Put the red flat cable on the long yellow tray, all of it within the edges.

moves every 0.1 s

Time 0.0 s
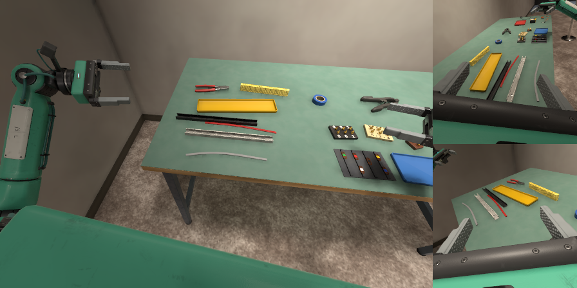C552 R616589345419518556557502582110e635621235 L435577367596517522517530406110e369622280

R500499499 L500499499500500500496
L505500500500500501500
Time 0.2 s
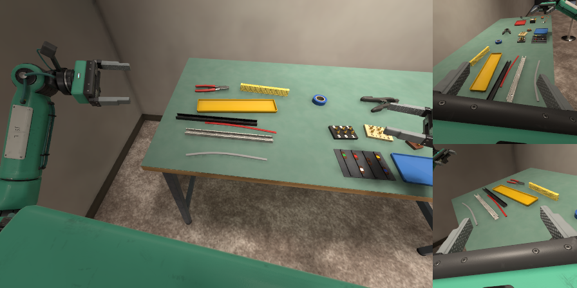C552 R616589345419518556557502582110e635621235 L435577367596517522517530406106e369622280

L512502501499501502488
L524504503499502503500
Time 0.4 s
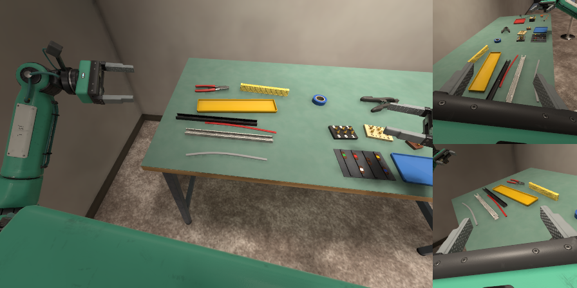C552 R616589345419518556557502582110e635621235 L437578367596518522516529406097e370621281

L536506506498503505489
L545508508497504507500
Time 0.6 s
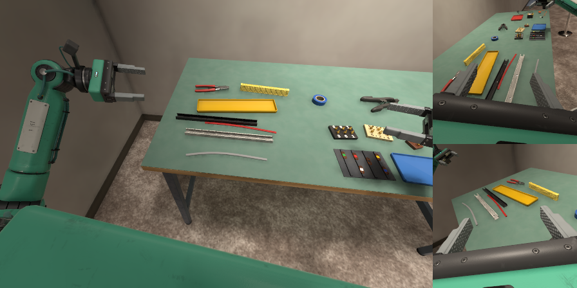C552 R616589345419518556557502582110e635621235 L447580369596523518511528405086e371620285

L549509508497504507490
L550510508497503507500
